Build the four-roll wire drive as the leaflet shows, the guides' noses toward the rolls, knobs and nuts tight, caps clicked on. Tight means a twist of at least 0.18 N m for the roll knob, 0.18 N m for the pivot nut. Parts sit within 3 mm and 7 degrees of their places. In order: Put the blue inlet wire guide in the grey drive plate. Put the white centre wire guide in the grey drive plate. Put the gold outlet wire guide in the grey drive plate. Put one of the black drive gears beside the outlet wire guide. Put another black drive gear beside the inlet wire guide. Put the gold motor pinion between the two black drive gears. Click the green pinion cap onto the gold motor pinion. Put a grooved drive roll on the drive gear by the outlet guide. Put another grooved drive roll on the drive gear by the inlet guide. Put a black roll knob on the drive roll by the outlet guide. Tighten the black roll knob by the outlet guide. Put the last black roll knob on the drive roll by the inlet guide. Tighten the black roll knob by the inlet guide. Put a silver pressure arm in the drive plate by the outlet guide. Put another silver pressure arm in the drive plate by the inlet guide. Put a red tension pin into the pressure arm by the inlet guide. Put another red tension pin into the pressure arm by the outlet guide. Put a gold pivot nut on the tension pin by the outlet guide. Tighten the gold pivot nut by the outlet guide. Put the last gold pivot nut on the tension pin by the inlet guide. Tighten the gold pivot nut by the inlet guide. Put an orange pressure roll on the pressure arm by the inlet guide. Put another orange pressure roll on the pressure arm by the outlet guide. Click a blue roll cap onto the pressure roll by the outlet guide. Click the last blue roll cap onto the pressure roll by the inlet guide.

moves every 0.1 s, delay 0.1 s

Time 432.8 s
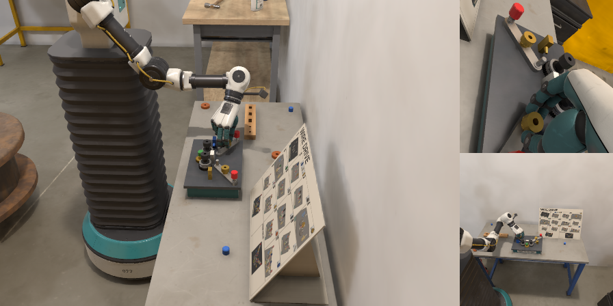C535 R496704562497600499454498411020t515529624i524564625m506564625r490543556l478542551e431658606

R499498501500489500500t500496500i500503500m500503500
R499499501500472500500t500497500m500502500
R499499501500453499500t500499500
R497499501500441499500
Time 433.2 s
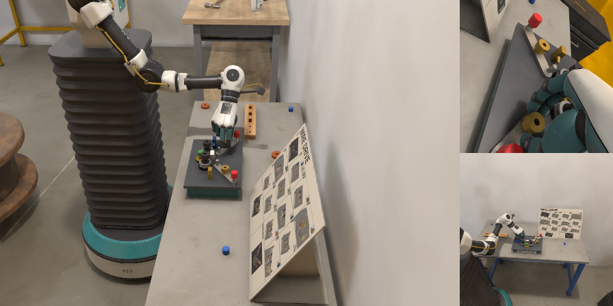C535 R497704562498600499481498402027t515526624i524568625m506568625r490542556l478542551e427661607

R497498500500438499500
R498498500500437499500m500501500r500499502l500499501
R499498501499438499500t500499500i500501500l501497503
R500498501499440499500r500499506l500499504
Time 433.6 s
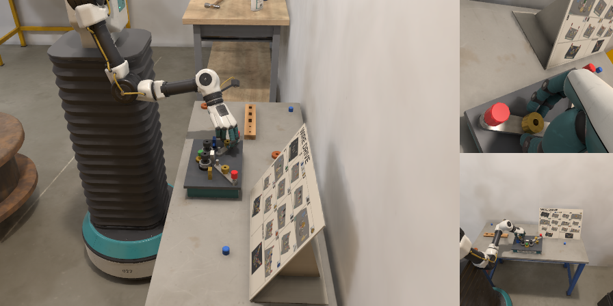C535 R496704562500600498561499421027t515526624i524568625m506568625r490541557l478541552e406670602

R500498501500443499500r500499504l500499503
R500498501501445499500l500500502
R499498501501447499500r500500502l501499504
R499498501501447499500r500500502l501499504
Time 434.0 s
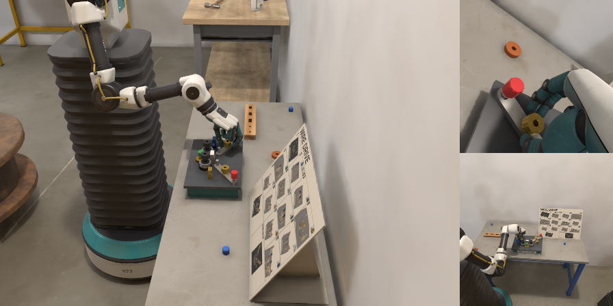C535 R496704562502600498599498487029t515525624i524569625m506569625r490540562l478540556e395669584

R500498501501448500500r500500502
R500497500501449500500r500500502
R500497500502464499500r500500502
R500497501502483499500
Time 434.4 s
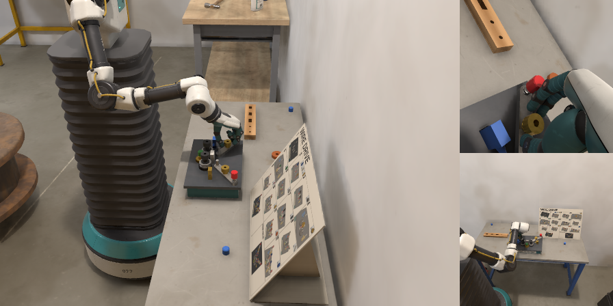C535 R496704562503600499584498554029t515525624i524569625m506569625r490540565l479539559e398661568

Rr500500501
R499498501
hold
R499499500500501500500t500504500i500496500m500495500
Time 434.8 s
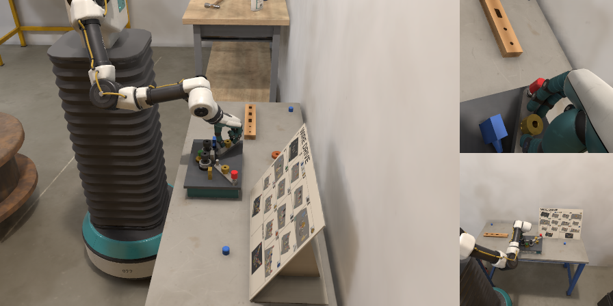C535 R496704562504600501580496561029t515525624i524569625m506569625r490540566l479539559e400659565

R500499501500503500500
R500499501500505500500i500496500m500495500
R500498502500508500500t500501500i499500500m500499500
R500499502500515500500t501507498i499498499m500497498r500500499l500501499
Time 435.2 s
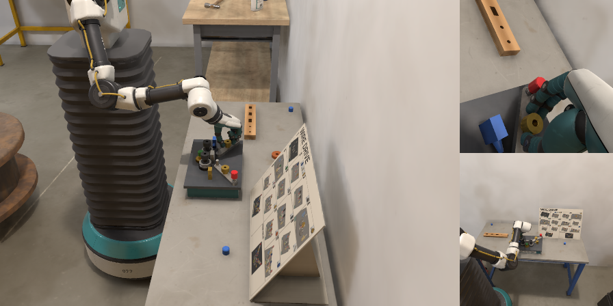C535 R496704562504600501582496558022t515527624i524565625m506564625r490540566l479539559e399659565

R499499502500531501500t502514496i499495498m500494497r500500497l501500497
R499499502499544500500t502518495i499493498m500493497l501500497
R500498503499552500500i499493498r500500497l501500497
R500498503499553500500t503517495i499492498m499492497r500500497l501500497
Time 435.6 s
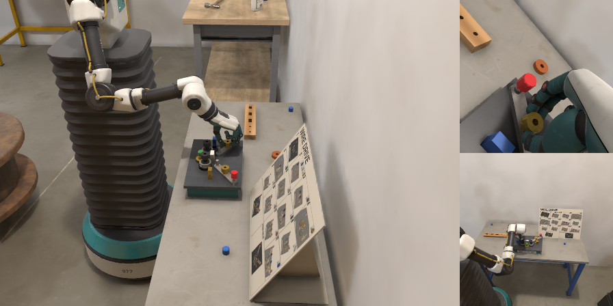C535 R496704562503600499597497523019t514529623i523564624m506563624r490540563l479539557e394664571

R501498502499554500500m499491497r500500497
R501498502499555500500r500500497l500500498
R501498502499558500500r500501497l500501498
R501499502499561500500
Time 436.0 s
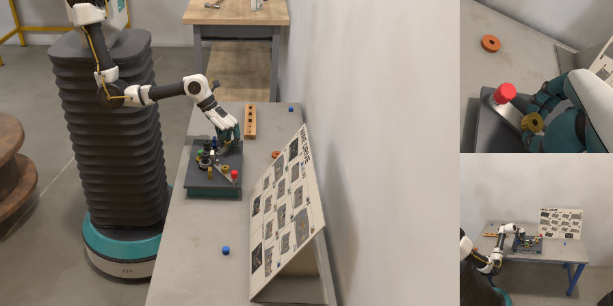C535 R496704562502600498588498452018t514530624i523563625m506562625r490540560l479539554e397671591

R501499502499562501500
R501498502499563501500m500492497r499501498l500501499
R501498502499563501500
R501498502498563501500
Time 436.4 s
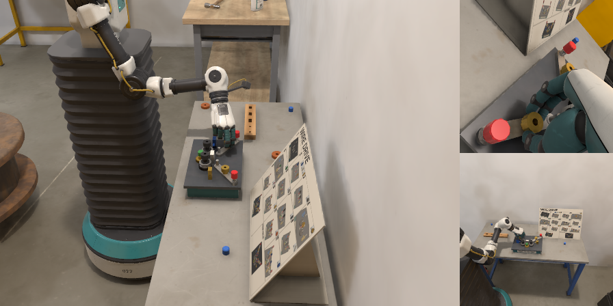C535 R496704562499600497511498401018t514530623i524564625m506562625r490541557l479541552e414668606

R501498501499555501500r500502499l500501499
R500497501499533501500
Rt504515496
hold
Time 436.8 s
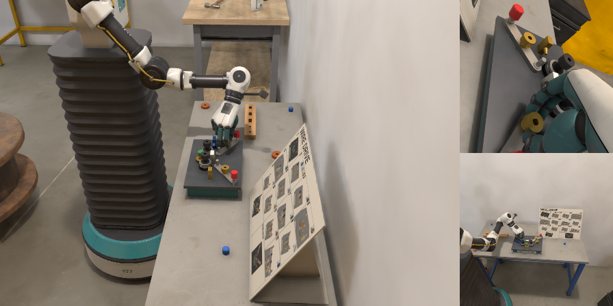C535 R496704562496600497453496412018t514530623i524564625m506563625r490543556l478542551e432658606

hold
R500498501500498500500t502509498i499495499m500495498
R500498501500496500500t500502500i500499500m500499500
R500498501500493500500t499498500i500502500m500502500
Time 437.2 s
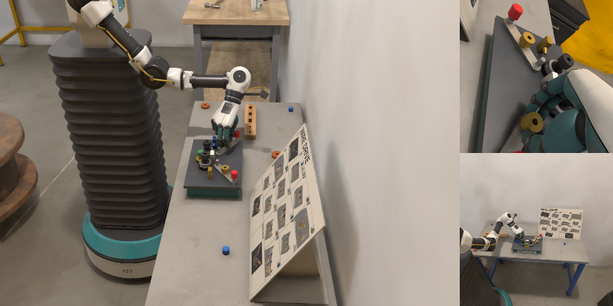C535 R496704562496600497454496411019t515529624i523564625m506563625r490543556l478542551e432658606

R499498501500488500500t499497500i500503500m500504500
R499499501500470500500
R498499501500451500500i500501500
R497499501500441499500m500501500
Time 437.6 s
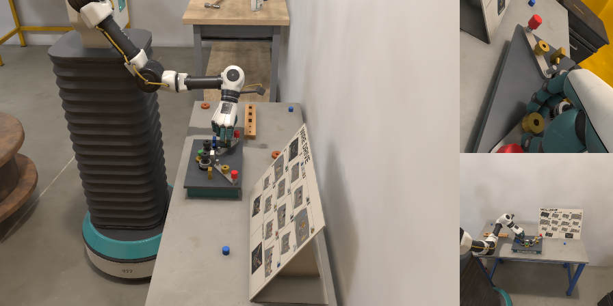C535 R497704562497600497473496404025t514527624i524567625m506567625r490543556l478542551e427661607

R497498501500438499500t500499500m500501500r500498502l500499502
R498498501500437499500t501499500i500501500m500502500r500499504l500499503
R499498501499437499500r500497504l501498506
R499498500500440499500t501499500i500501500r500499505l500499504
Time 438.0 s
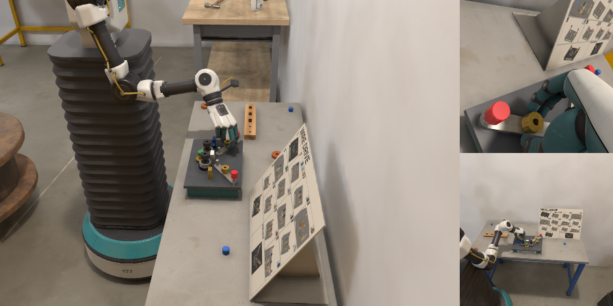C535 R496704562500600496562497422027t514526624i524568625m506568625r490542559l478541553e406671603

R499498501500443499500i500501500r500500504
R500498501501445499500r500500504l500500502
R500499501501448499500r500500502
R500498501501449500500r500500502l501500502
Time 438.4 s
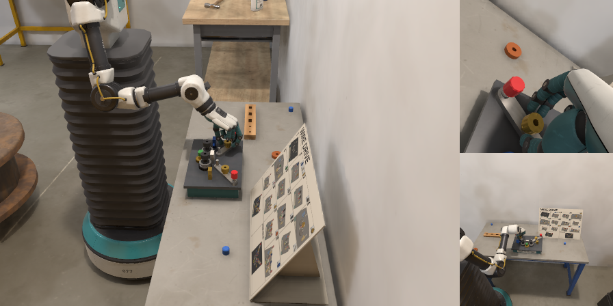C535 R496704562504600497599496488029t515525624i524569625m506569625r490540564l478540557e394669584

R499499501501449500500
R499498500501450500500
R500497500501464499500r500500501l500499501
R500497501501483499500
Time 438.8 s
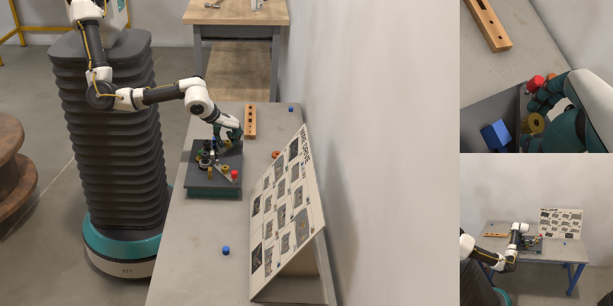C535 R496704562505600499584496554029t515525624i524569625m506569625r490541566l479540559e397661567

R499498501
R499498501
hold
R500498501501501500500t500504500i500496500m501495500
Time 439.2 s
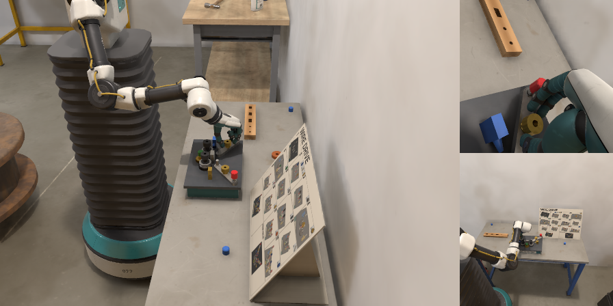C535 R496704562505600500580495560029t515525624i524569625m506569625r490540566l478539560e399659565

R500499501500503500500
R499499501500505501500i500496500m500495500
R499499502500508500500t500501500i500501500m500500499
R500499502500515500500t501507498i500498499m500497498r500500498l501501499
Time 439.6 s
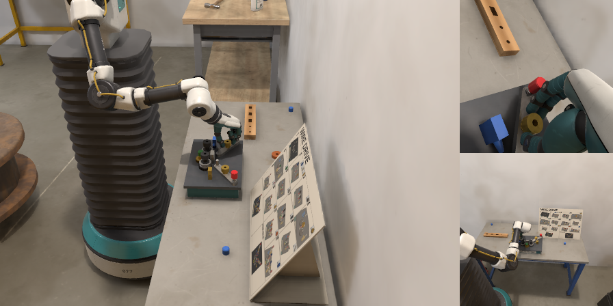C535 R496704562505600501583496556022t515527624i524565625m506564626r490540566l478539560e398659565

R500499501500530500500t501515496i499494498m500494497r500500497l501500497
R500499502500543501500t502518494i499492498m499492497r500500497l501500497
R500498503499549500500t502517495r500500497l501500497
R500498502499550500500t502517495i499493498m499491497r500500497
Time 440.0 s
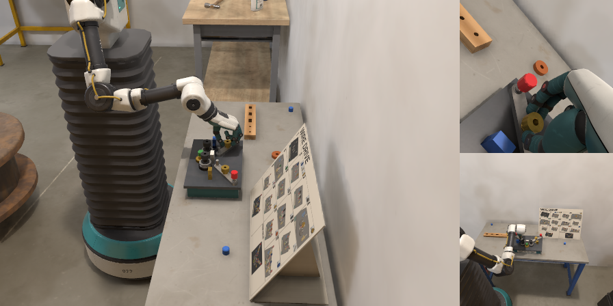C535 R496704562504600499599496515019t514530623i524563625m506564624r490540563l479539557e394664571

R501498502499551500500t503517495i499492498r500500497l500500498
R501498502499554501500m500491497r500500497l500500498
R501498502499558501500
R501499501499560501500r500501497l500501498
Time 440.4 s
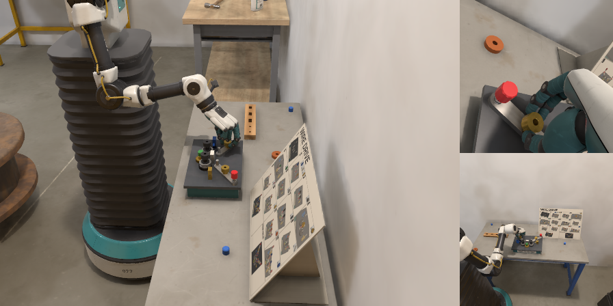C535 R496704562502600497585497447018t514530624i524563625m506563625r490540560l479539554e396671591

R501499501498562501500
R501498501498563501500
R501498501499563501500t503516496m500493498r499501499l500501499
R501498501499563501500
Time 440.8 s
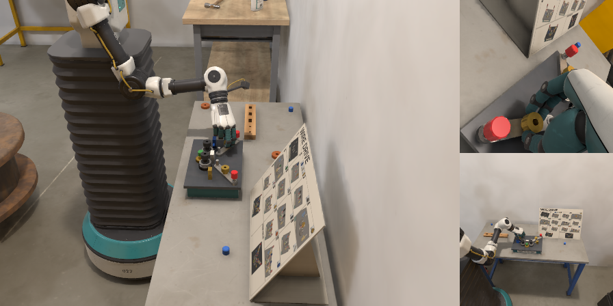C535 R496704562498600496515497401018t515530624i524563625m506563625r490541557l479540552e413668606

R500498501499558502500t503515496l500501499
R499498501499537502500t503514496i499493498r500501499l500501499
R499498501500515501500t503513496i499494498m500493497
Rt503512497m500494498r500501499
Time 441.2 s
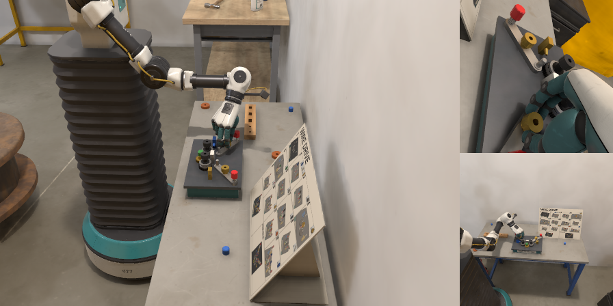C535 R496704562495600497453495412018t514530624i524563625m506563625r490542556l478542551e432657606

Rt503511497
Rt502510497i498494498m500495498
R499498501500499500500t501505499i499497499m500497499
R499498501500497500500t499500500i501500500m500501500
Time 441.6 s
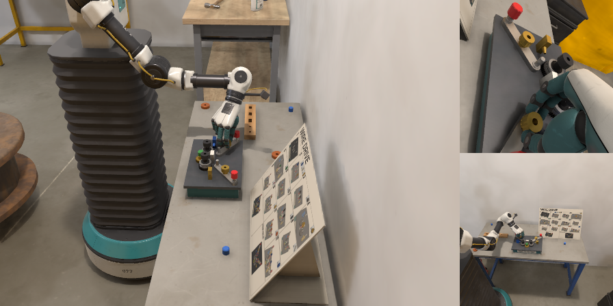C535 R496704562495600498453496412019t515530624i524564625m506563625r490543556l478542551e433657606

R499498501500494500500t500498500i501502500m500502500
R499498501500492500500t500497500i500504500m500504500
R499499501500478500500
R499499501500458500500t500498500i500501500r500499501l500500501
